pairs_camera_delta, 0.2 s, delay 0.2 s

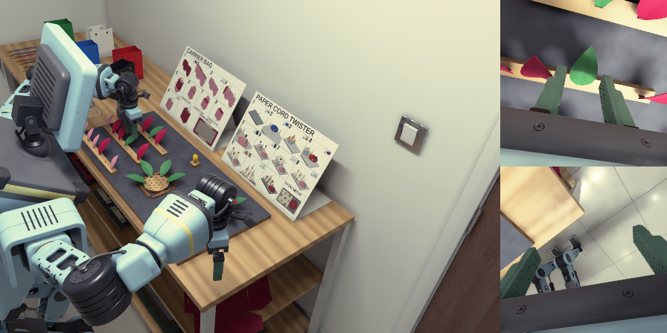R -92 223 1104, -8 79 61, 25 61 -75, 110. L -457 -131 1726, -8 79 61, 63 51 -58, 40. Base. Camera 1062, 9 -79 -61

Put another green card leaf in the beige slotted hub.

R: position x=+0 y=+0 z=+0 | L: position x=+0 y=+3 z=+2 rotation rx=+0.0 ry=+0.3 rz=-0.1 | base forward=+0 left=+0 turn_left=+0.0
